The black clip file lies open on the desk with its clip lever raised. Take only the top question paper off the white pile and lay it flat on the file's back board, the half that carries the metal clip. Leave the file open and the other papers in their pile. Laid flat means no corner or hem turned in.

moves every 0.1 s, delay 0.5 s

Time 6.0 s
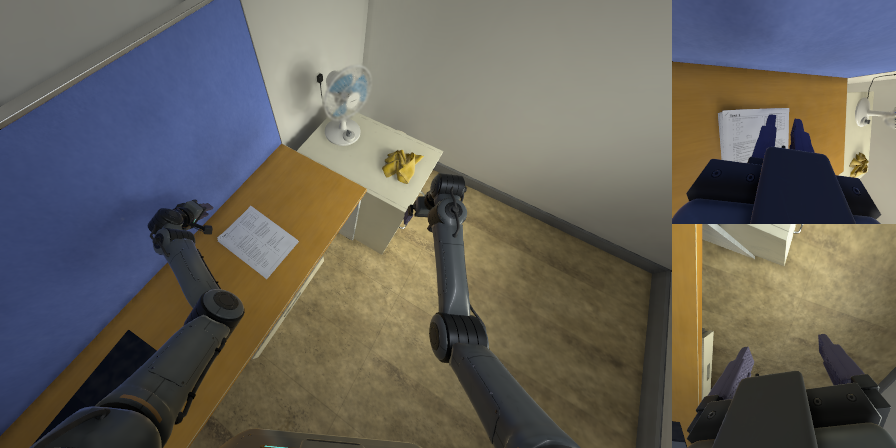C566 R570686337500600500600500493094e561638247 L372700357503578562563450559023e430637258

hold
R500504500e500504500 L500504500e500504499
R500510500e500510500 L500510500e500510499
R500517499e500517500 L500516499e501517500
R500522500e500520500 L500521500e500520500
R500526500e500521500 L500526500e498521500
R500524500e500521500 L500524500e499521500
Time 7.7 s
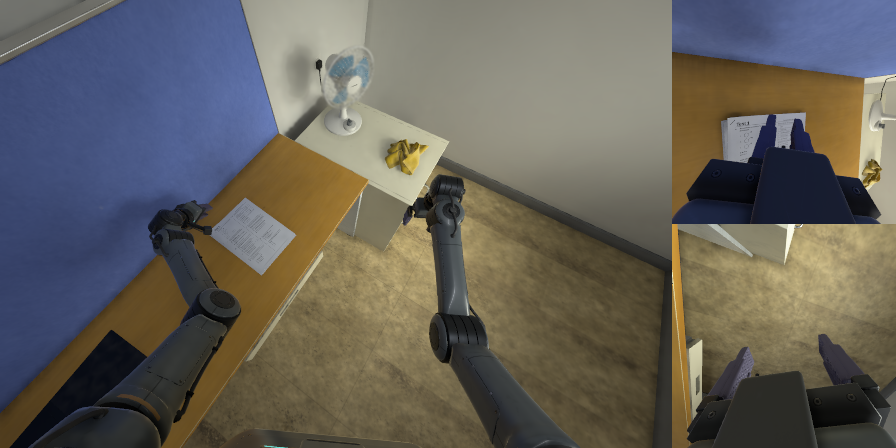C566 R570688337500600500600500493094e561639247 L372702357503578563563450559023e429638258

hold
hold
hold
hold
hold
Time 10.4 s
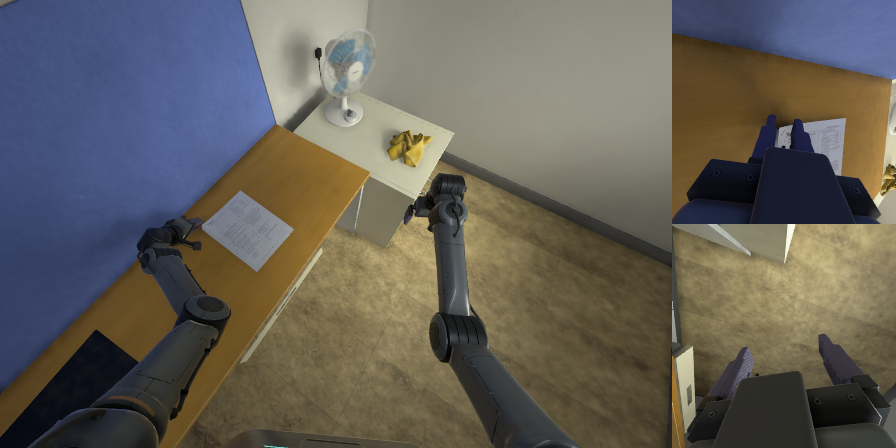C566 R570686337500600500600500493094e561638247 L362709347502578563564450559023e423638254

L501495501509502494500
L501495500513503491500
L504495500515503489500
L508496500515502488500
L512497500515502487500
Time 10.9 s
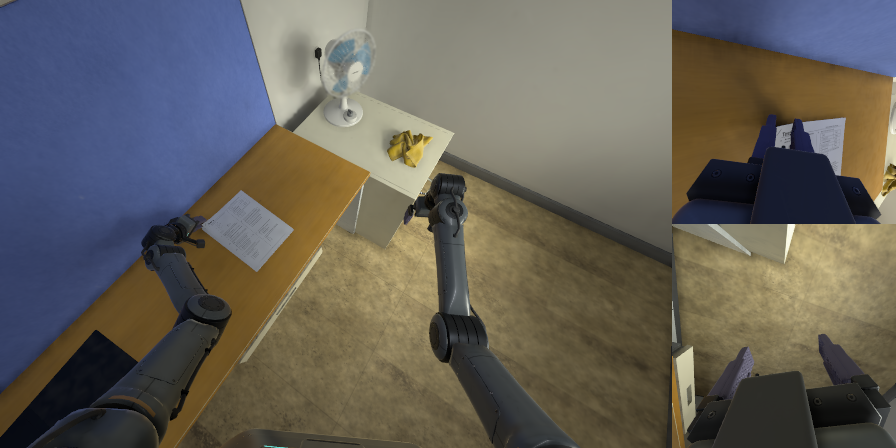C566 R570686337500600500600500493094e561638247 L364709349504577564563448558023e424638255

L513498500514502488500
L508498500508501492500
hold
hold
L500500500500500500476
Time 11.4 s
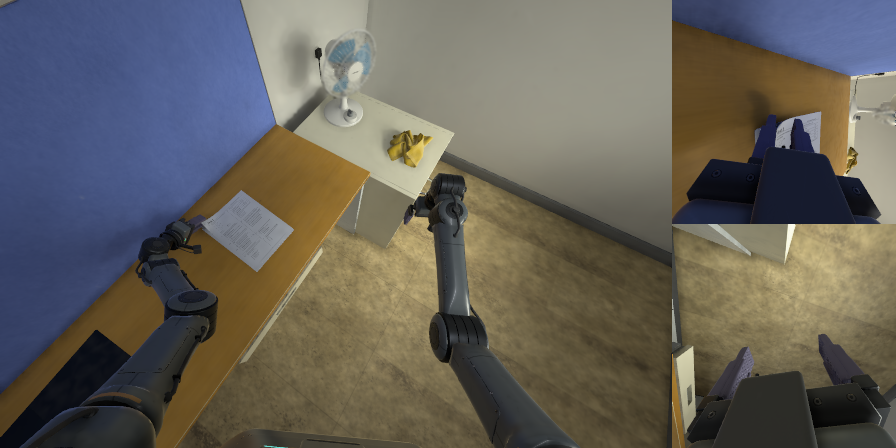C566 R570686337500600500600500493094e561638247 L366707349519556580553425540023e415635257

hold
hold
hold
hold
hold
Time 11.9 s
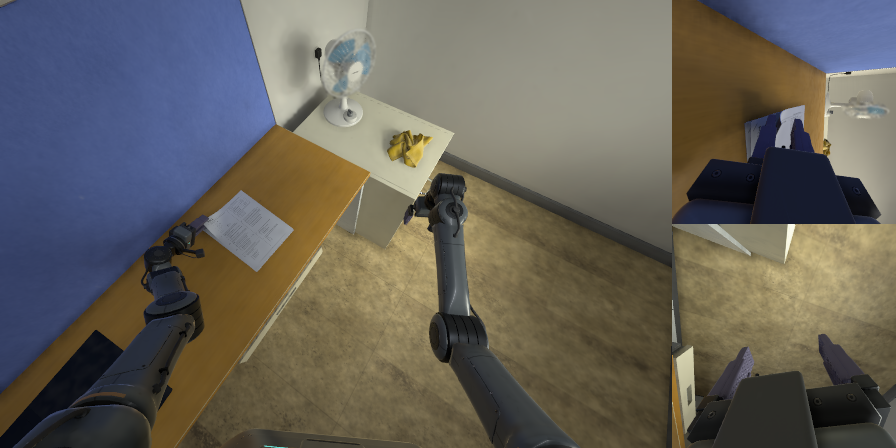C566 R570686337500600500600500493094e561638247 L369706349525546585546417531023e411634256

L500499500
L500492500499500502500
L500485498498500504500
L501477492497499507500
L500474486496498508500
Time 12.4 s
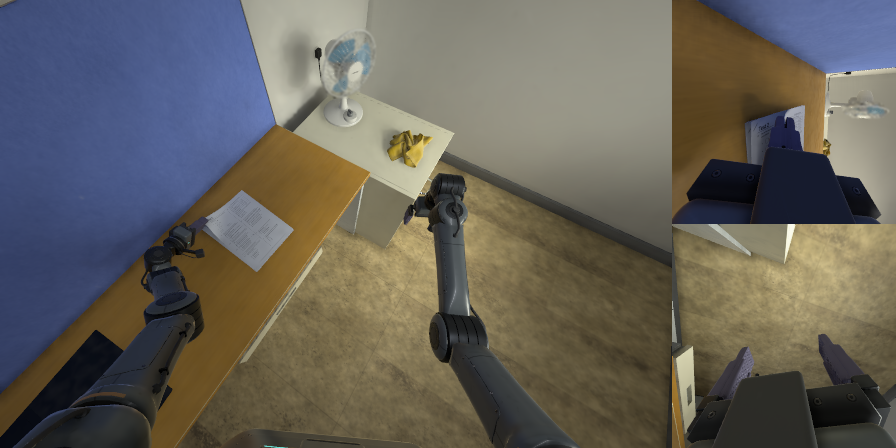C566 R570686337500600500600500493094e561638247 L369706349525546585546417531002e411634256

L501479486497498507500
L501487488498499505500
L500494493
hold
hold
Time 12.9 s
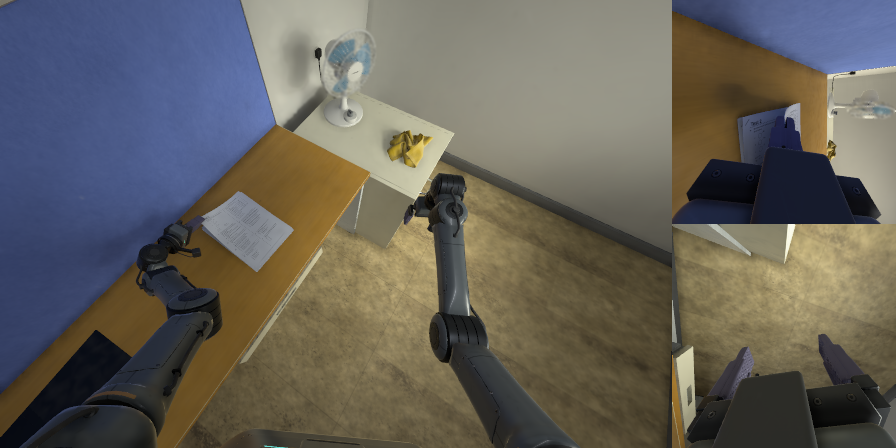C566 R570686337500600500600500493094e561638247 L369697345519552583552423536002e425636259

hold
hold
B497502500
B491505500
B483509500
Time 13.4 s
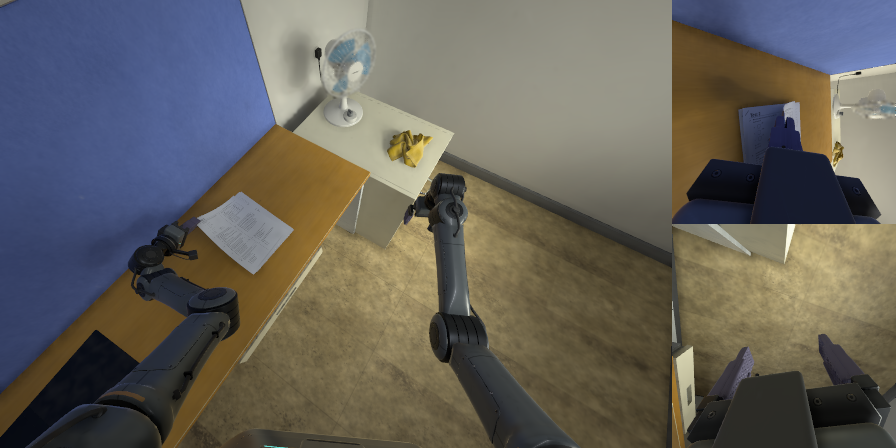C566 R570686337500600500600500493094e561638247 L369693342516554583555426538002e430636259

B476513500
B470517500
B465520500
B460523500
R499501499 B455525499
B451527499
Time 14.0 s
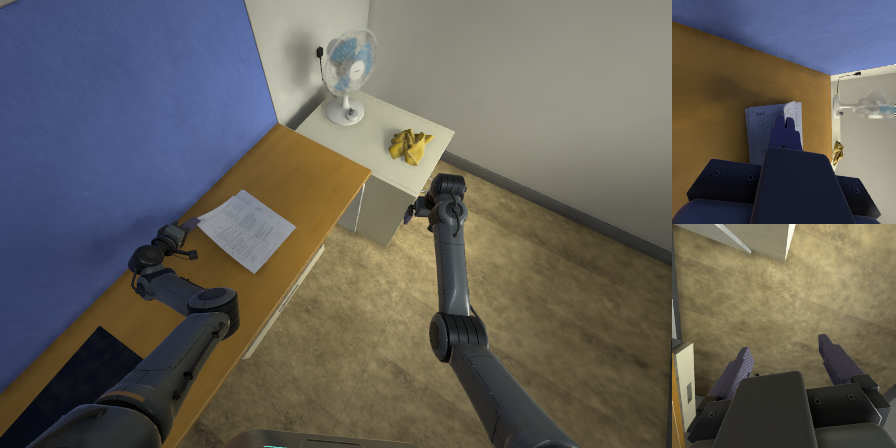C566 R570686337500600500600500493094e560638247 L369693342516554583555426538002e430636259

B447530499
B444532500
B441533500
B440533500
B439534499
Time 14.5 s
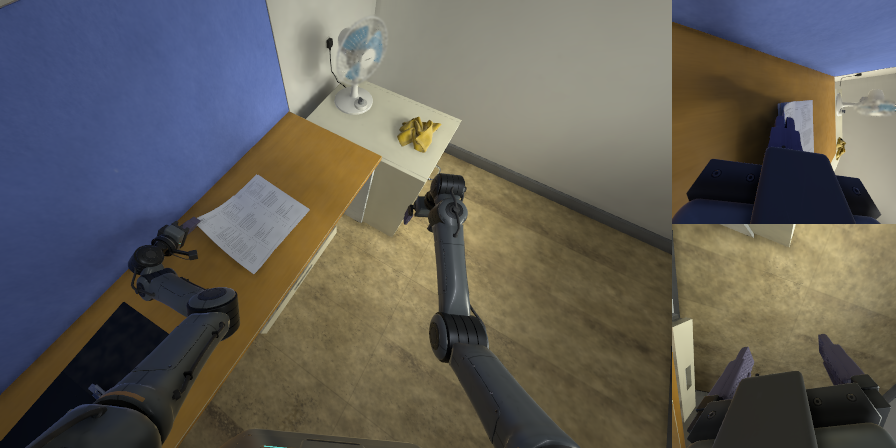C566 R570686337500600500600500493094e560638247 L369693342516554583555426538002e430636259

B439534499
B439534499
B440533500
B442532500
B446531500
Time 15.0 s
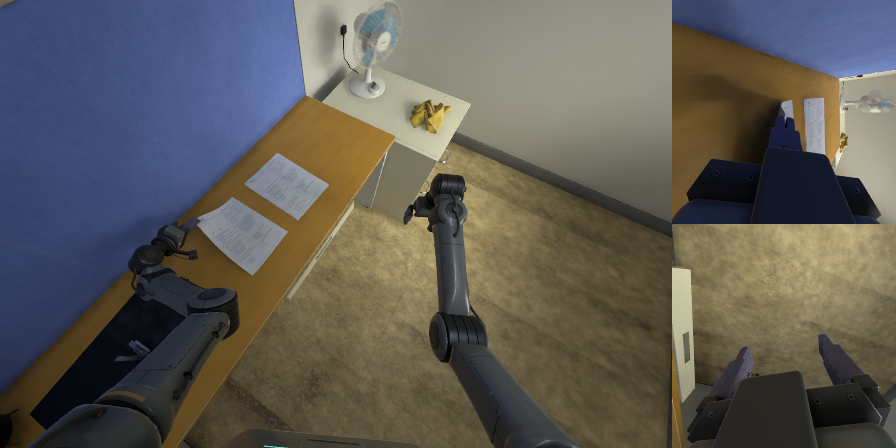C566 R570686337500600500600500493094e560638247 L369693342516554583555426538002e430636259

B449529499
B453526499
B457524500
B463521500
B469518500
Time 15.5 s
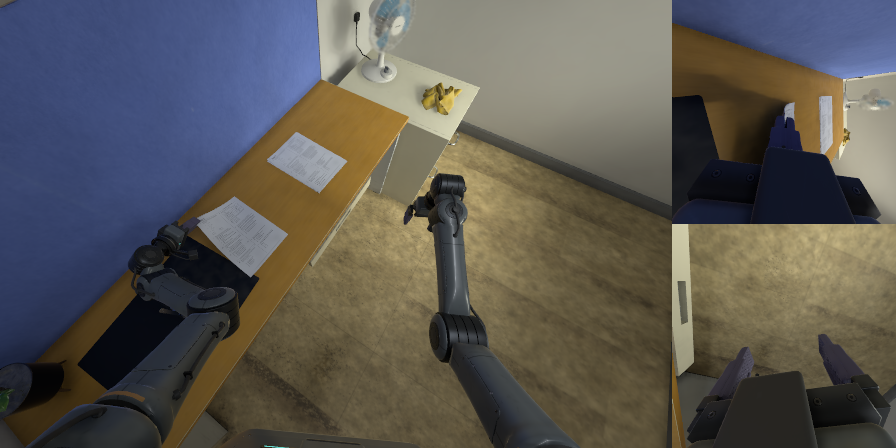C566 R570686337500600500600500493094e561638247 L369693342516554583555426538002e430636259

B475514500
B480511499
B487507499
B494503500
hold
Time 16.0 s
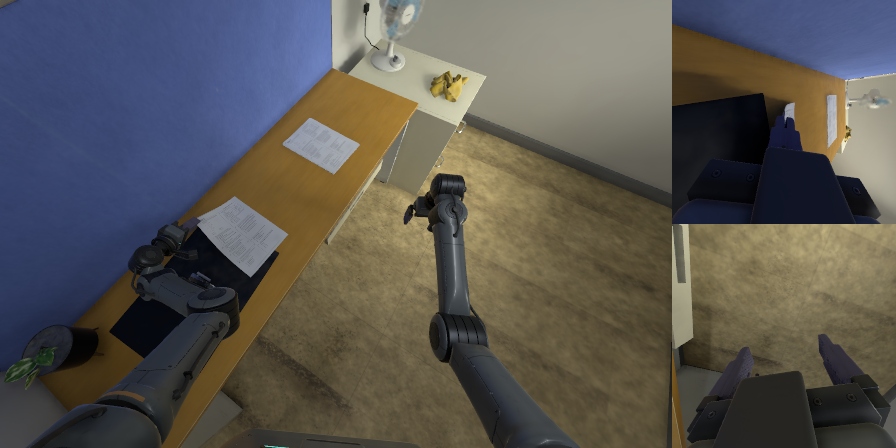C566 R570686337500600500600500493094e561638247 L369693342516554583555426538002e430636259

hold
hold
hold
hold
hold
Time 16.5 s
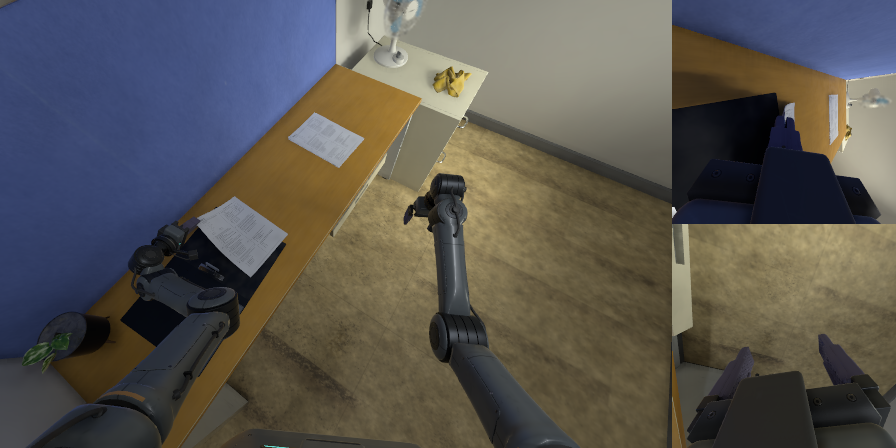C566 R570686337500600500600500493094e561638247 L369693342516554583555426538002e430636259

L497510498501499498500
L493522494502498496500
L489531489504498494500
L487534487505497493500
L488527485505496492500
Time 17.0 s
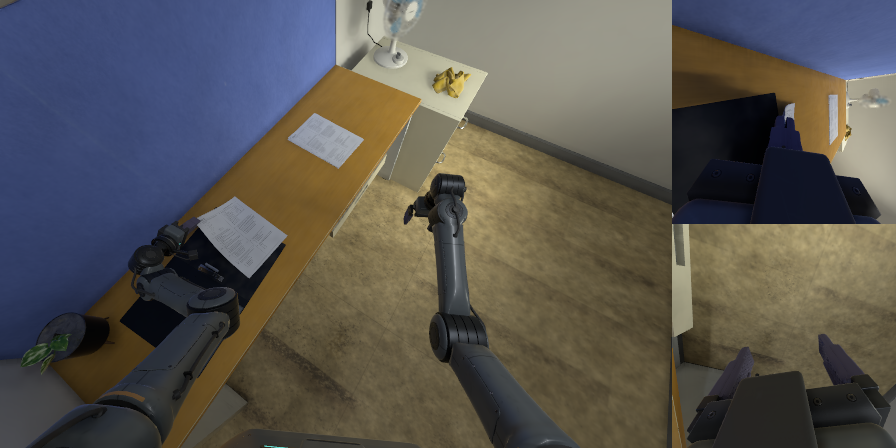C566 R570686337500600500600500493094e561638247 L369693342516554583555426538002e430636259

L490517485505496492500
L490508483
L490502481501499499500
L491500484
L494500488
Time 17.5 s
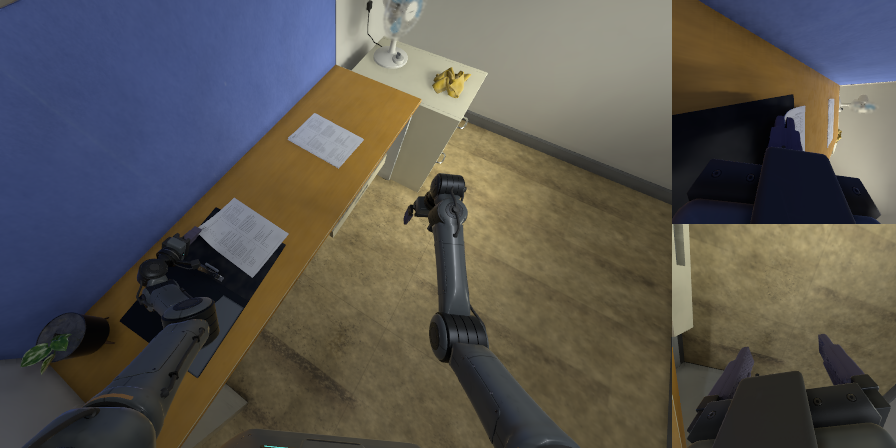C566 R570686337500600500600500493094e561638247 L364708336518545587544417534002e415638252

L496500492
L497500495500500499500
hold
hold
hold
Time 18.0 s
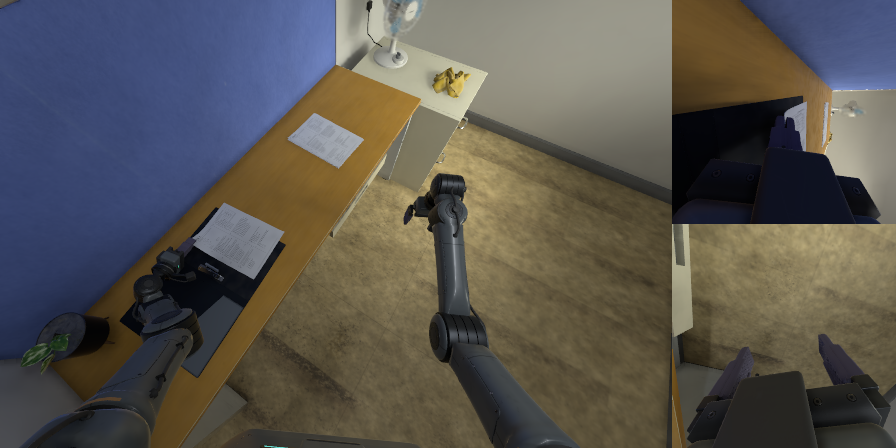C566 R570686337500600500600500493094e561638247 L359710328517542589540415533002e409639247

L498500494500501500500
L495500488500502500500
L494500487500503500500
L495500490
L497500494500501500500
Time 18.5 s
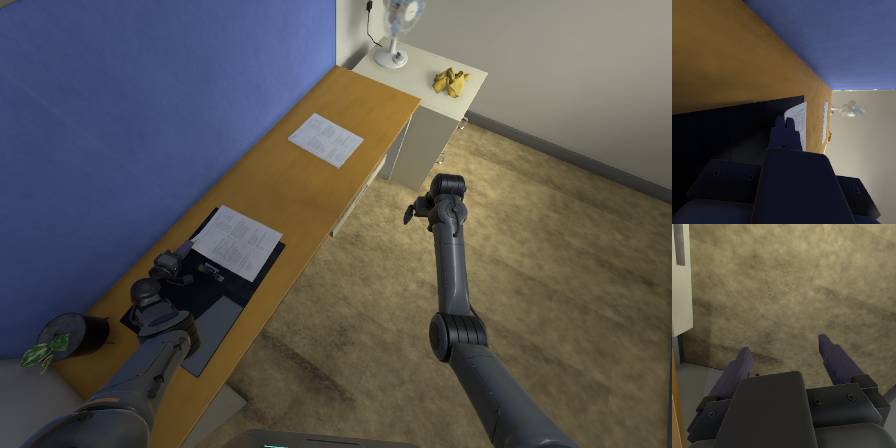C566 R570686337500600500600500493094e561638247 L358710327518542589539414533002e408639246

L499500496500501500500
L500500498
hold
hold
L500500500500500500513
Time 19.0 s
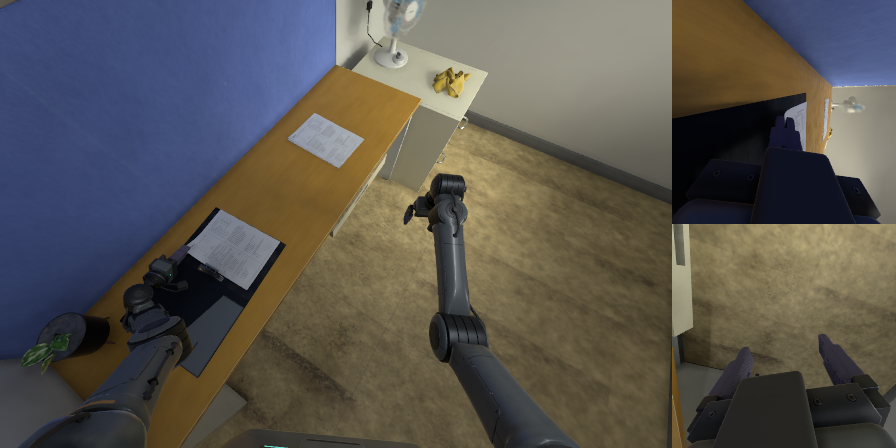C566 R570686337500600500600500493094e561638247 L356710321521542588541414531002e404639243

hold
hold
hold
hold
hold
L499500499
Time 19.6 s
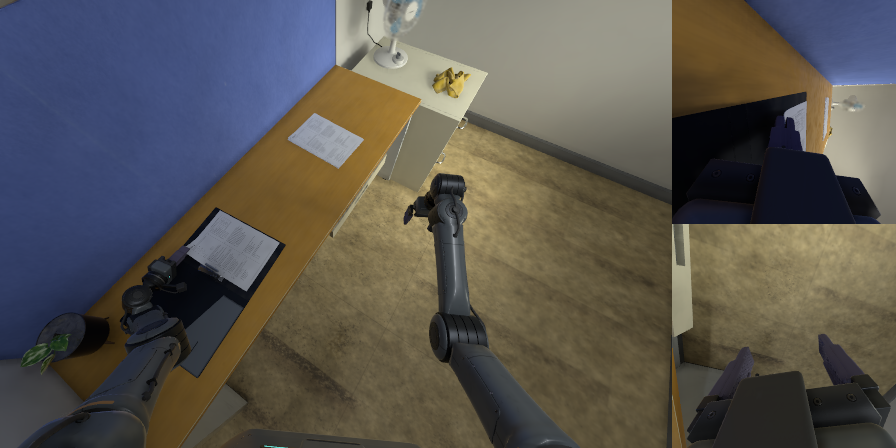C566 R570686337500600500600500493094e561638247 L356710321521542588541414531002e403639243

L495500496
L490499492e492498498
L486496489
L486492490499500500504
L489488491497498502500
L495483494494496505540
L503476497491494506540
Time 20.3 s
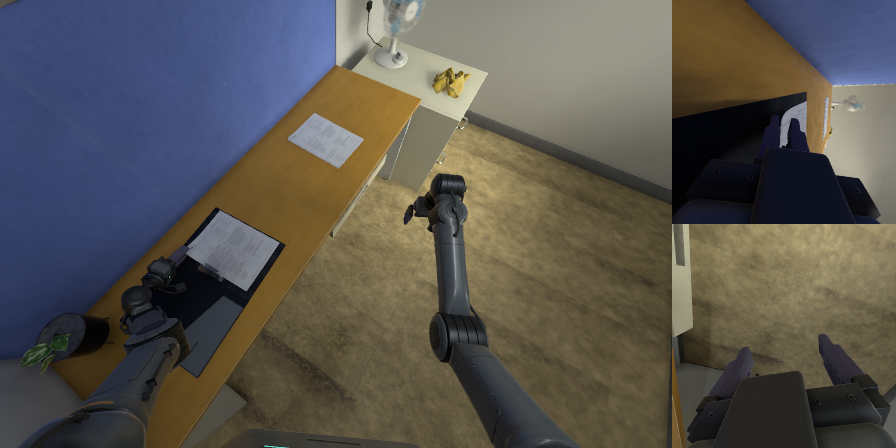C566 R570686337500600500600500493094e560638247 L354710319521542588541414531015e401639242

L507469498490494507540
L509463497490494508540
L511461497491494507540e545492525
L514460499492494506538e542489522
L516461500493495505500e538489516
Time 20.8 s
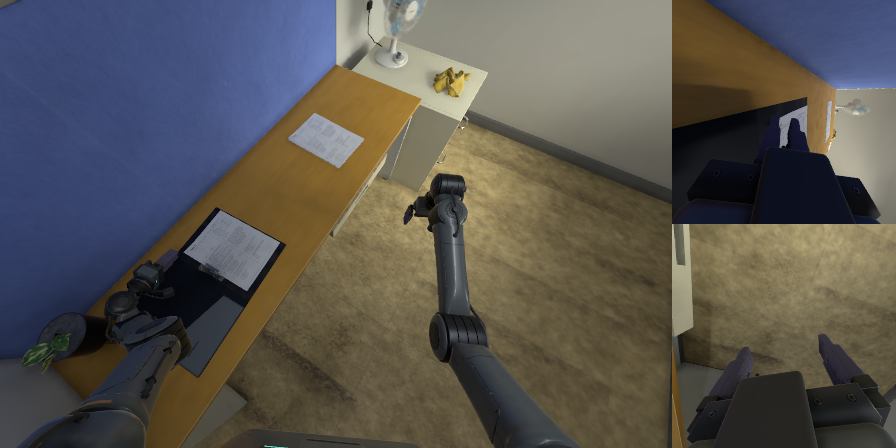C566 R570686337500600500600500493094e561638247 L349703314515549586544419539020e411639248

L514468500494497504500e530492510
L510478500496498503500e521495505
L505487500498499502500e511498503
Le504499502
hold
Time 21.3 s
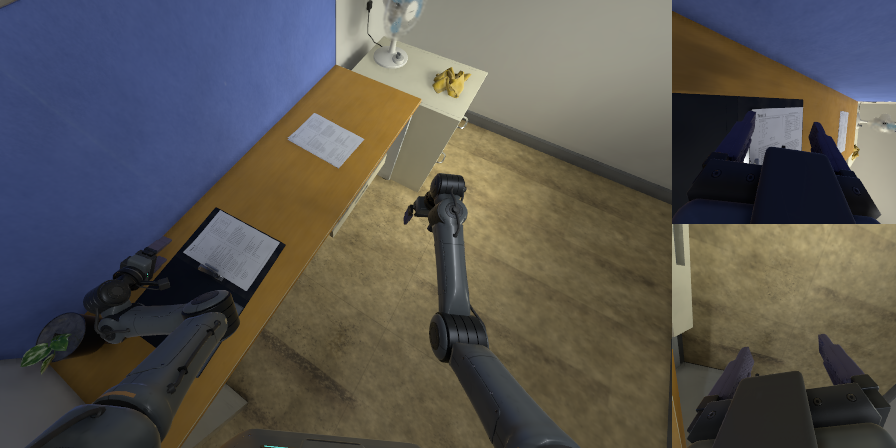C566 R570686337500600500600500493094e561638247 L355683313498565576548433558092e435635260

hold
hold
hold
L500500500
hold
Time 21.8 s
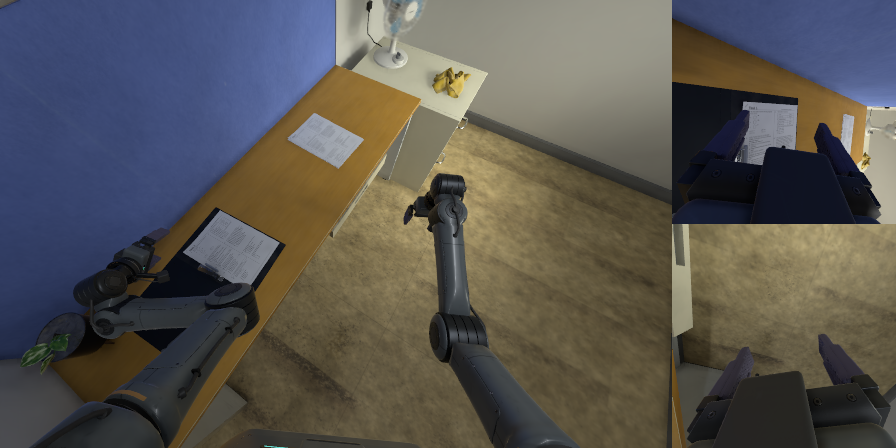C566 R570686337500600500600500493094e561638247 L359674313493568573548439562094e441634261

hold
hold
hold
hold
hold
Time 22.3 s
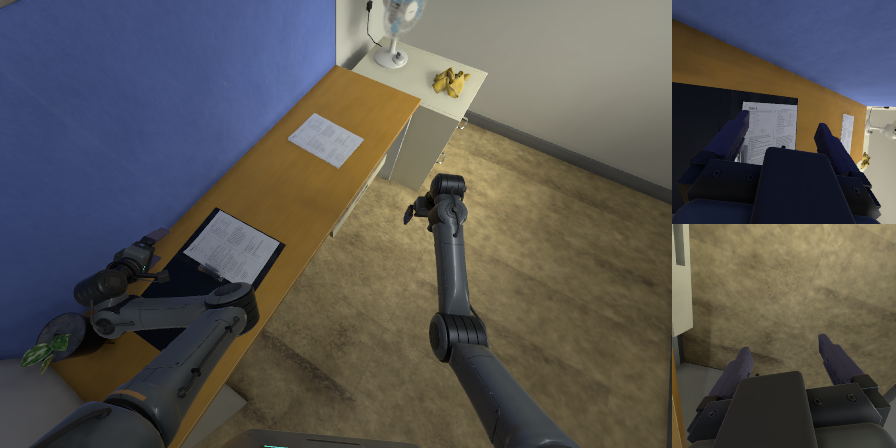C566 R570686337500600500600500493094e561638247 L359674313493568573548439562094e441634261

hold
hold
hold
hold
hold
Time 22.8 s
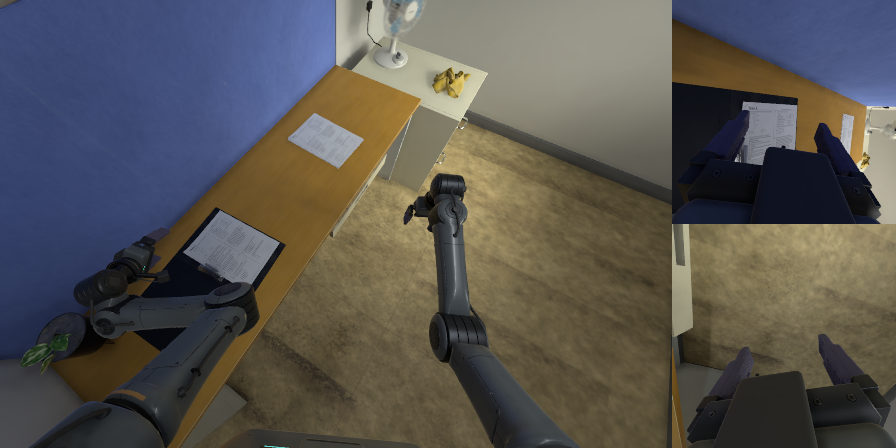C566 R570686337500600500600500493094e561638247 L359674313493568573548439562094e441634261

done
